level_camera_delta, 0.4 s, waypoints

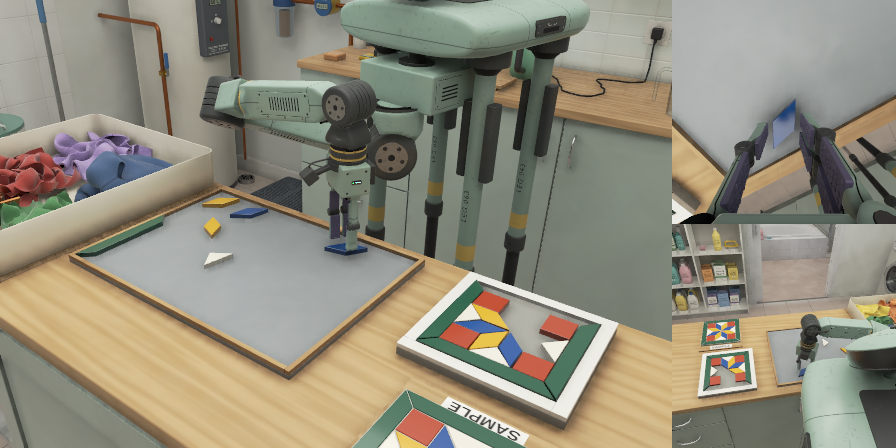R 25 532 990, 0 100 0, -35 0 94, 40. Base. Camera 576, 1 46 89, 100 -1 0

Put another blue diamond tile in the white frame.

R500512499500500500486
